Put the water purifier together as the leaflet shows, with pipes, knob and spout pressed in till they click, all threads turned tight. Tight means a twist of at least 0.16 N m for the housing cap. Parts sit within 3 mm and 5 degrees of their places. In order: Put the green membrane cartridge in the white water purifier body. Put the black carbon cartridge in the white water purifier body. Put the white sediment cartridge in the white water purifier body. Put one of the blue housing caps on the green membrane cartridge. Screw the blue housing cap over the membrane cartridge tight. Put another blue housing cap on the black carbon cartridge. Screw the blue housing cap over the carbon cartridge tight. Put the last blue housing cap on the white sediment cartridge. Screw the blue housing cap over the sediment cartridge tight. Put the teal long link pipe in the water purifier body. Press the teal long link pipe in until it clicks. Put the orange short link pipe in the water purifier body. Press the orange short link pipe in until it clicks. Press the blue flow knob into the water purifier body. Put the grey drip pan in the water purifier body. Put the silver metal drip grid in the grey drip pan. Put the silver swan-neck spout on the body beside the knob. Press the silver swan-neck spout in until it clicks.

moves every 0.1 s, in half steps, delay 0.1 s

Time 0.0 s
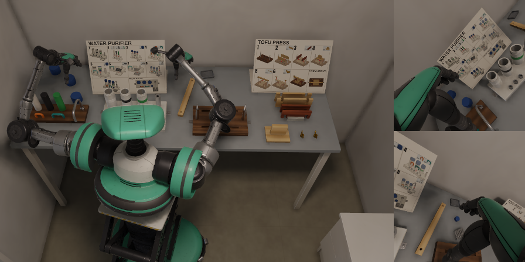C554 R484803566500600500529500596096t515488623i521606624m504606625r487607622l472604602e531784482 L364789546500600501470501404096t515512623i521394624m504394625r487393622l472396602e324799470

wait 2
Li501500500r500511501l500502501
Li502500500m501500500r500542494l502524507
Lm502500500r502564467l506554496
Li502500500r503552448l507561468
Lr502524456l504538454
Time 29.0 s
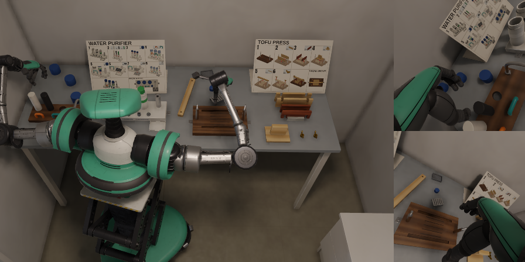C554 R529803528500600500528500596096t515488623i521606624m504606625r487607622l472604602e551793434 L309819564500600500447500415046t515484624i524422625m506423625r490460566l478461560e300811473

L500500500
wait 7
L499500498
L495500496
L492500493
L491500495
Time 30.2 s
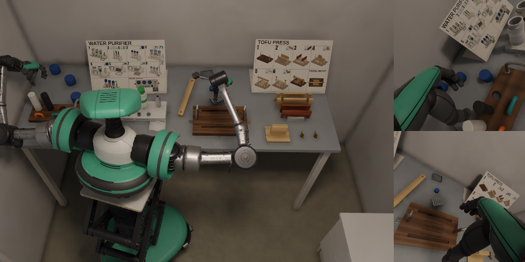C554 R529803528500600500528500596096t515488623i521606624m504606625r487607622l472604602e551793434 L309820564499600500447500415046t515484624i524422625m506423625r490460566l478461560e300811472

hold
hold
hold
hold
L504500501
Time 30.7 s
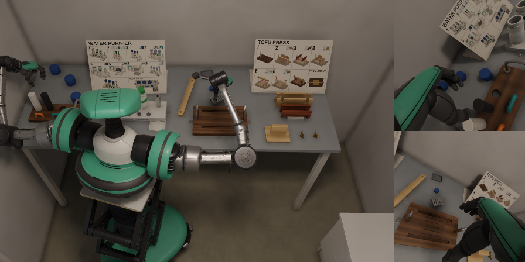C554 R529803528500600500528500596096t515488623i521606624m504606625r487607622l472604602e551793434 L308820564500600500447500415046t515484624i524422625m506423625r490460566l478461560e300812472

L511500505501502498500
L519502512501506498500
L528502517501510496500e502506520
L537504522501512496500e503506524
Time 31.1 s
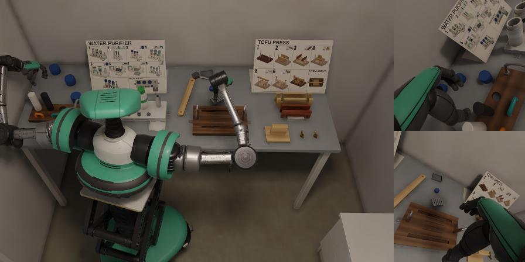C554 R529803528500600500528500596096t515488623i521606624m504606625r487607622l472604602e551793434 L310820565500600500445500417046t515484624i524422625m506423625r490460566l478461560e300811473

L544502526501512496500e503504530
L553502531501514498500e503498532
L559500533503518497500e503496537
L565496533503520497500e505492539
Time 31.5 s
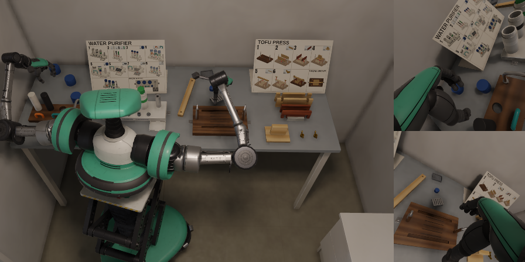C554 R529803528500600500528500596096t515488623i521606624m504606625r487607622l472604602e551793434 L320821570502600500437502422046t515484624i524422625m506423625r490460566l478461560e301812479

L570494532502520499500e506490542
L572492531502520501500e506484542
L571490528503520503500e505480537
L568486523503520503500e507474540
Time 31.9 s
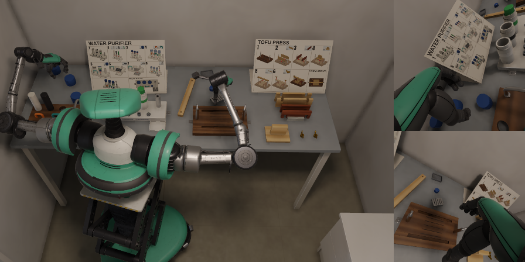C554 R529803528500600500528500596096t515488623i521606624m504606625r487607622l472604602e551793434 L334819577503600501427503432046t515484624i524422625m506423625r490460566l478461560e302810487

L565484520503520505500e507470538
L557484518503518505500e506464529
L546484514502514507500e506462523
L535484509501510509500e505458516
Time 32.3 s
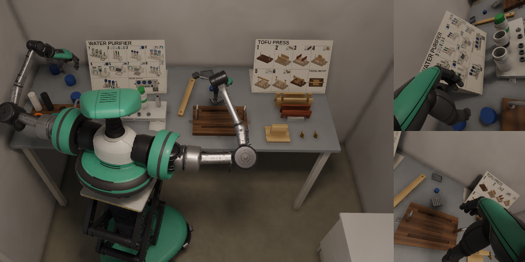C554 R529803528500600500528500596096t515488623i521606624m504606625r487607622l472604602e551793434 L346817581498600503419500442046t515484624i524422625m506423625r490460566l478461560e303803494

L523484507503508511500e503454509
L511484504503504511500e501454504
L496486501501500511500
L482486497501496511500e500490500
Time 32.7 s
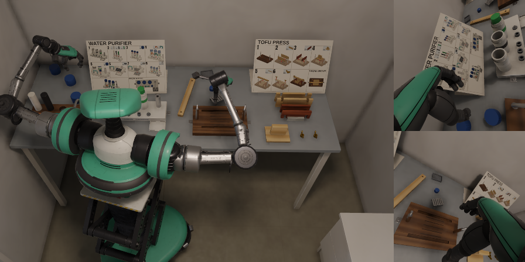C554 R529803528500600500528500596096t515488623i521606624m504606625r487607622l472604602e551793434 L350813582491599504417494445046t515484624i524422625m506423625r490460566l478461560e304794496

L468490494501494509500
L457490491500490506500
L447492488501486504500
L440494484499484504500e521610527
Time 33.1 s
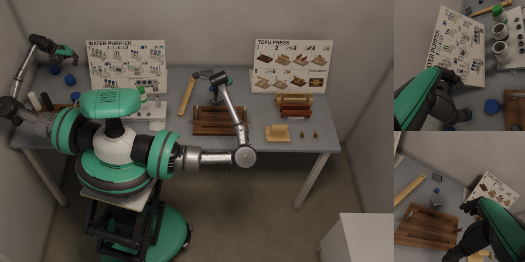C554 R529803528500600500528500596096t515488623i521606624m504606625r487607622l472604602e551793434 L343811580485599504420490441046t515484624i524422625m506423625r490460566l478461560e303795496

L434498478499482502500e533620537
L434500476498482499500e534602531
L431504473499480498500e524566510
L432508469499480498500e514546496
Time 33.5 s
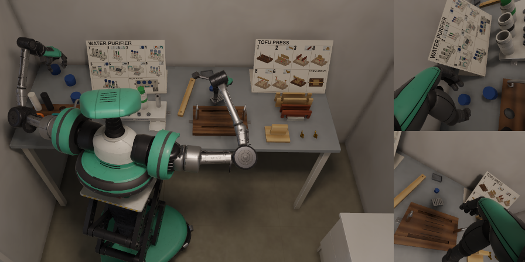C554 R529803528500600500528500596096t515488623i521606624m504606625r487607622l472604602e551793434 L330811577485599502428491432046t515484624i524422625m506423625r490460566l478461560e308816500

L435512467500480494500e514544494
L439516467498482493500e513540491
L445518468499482491500e513536491
L452520471499484491500e512532489
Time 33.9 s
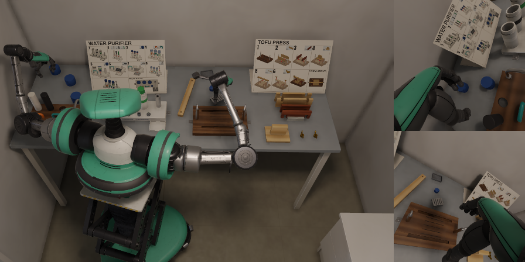C554 R529803528500600500528500596096t515488623i521606624m504606625r487607622l472604602e551793434 L317813570490600501437494423046t515484624i524422625m506423625r490460566l478461560e311825499

L460520475499486491500e508526488
L467518477498488493500e506520487
L473516479500490494500e504518487
L480512483500492494500e502514488
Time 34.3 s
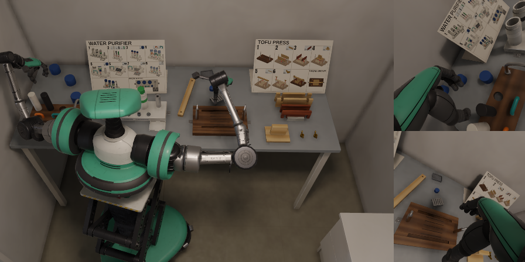C554 R529803528500600500528500596096t515488623i521606624m504606625r487607622l472604602e551793434 L310817566497600500444498417046t515484624i524422625m506423625r490460566l478461560e313831497

L487512488e501510490
L492506493499498498500e500504494
hold
hold
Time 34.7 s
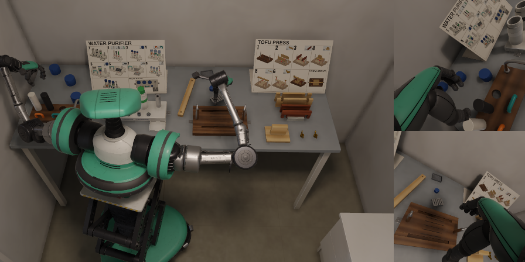C554 R529803528500600500528500596096t515488623i521606624m504606625r487607622l472604602e551793434 L307819564500600500447500415046t515484624i524422625m506423625r490460566l478461560e314833495

hold
L500500500
hold
L502502501
L502504501
L502504501
hold
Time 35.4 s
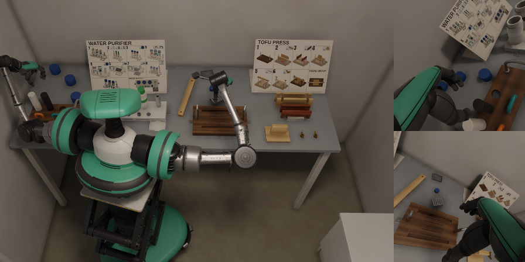C554 R529803528500600500528500596096t515488623i521606624m504606625r487607622l472604602e551793434 L307820564500600499447499415046t515484624i524422625m506423625r490460566l478461560e314833495

hold
L502556499502496501500e498524451
L503604497502494501500e497540415
L502592494e500532427
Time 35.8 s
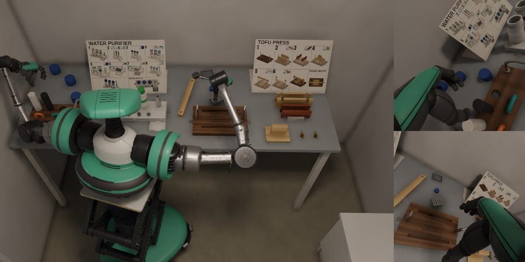C554 R529803528500600500528500596096t515488623i521606624m504606625r487607622l472604602e551793434 L308823564500600500447500415046t515484624i524422625m506423625r490460566l478461560e314835492

L499536496e501512471
L500502500
hold
hold
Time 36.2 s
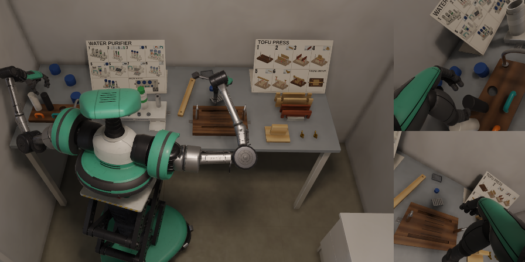C554 R529803528500600500528500596096t515488623i521606624m504606625r487607622l472604602e551793434 L308835563500600500449500414046t515484624i524422625m506423625r490460566l478461560e314839483

L500500500
hold
L503498503
L505494504
L506494506
L505496504
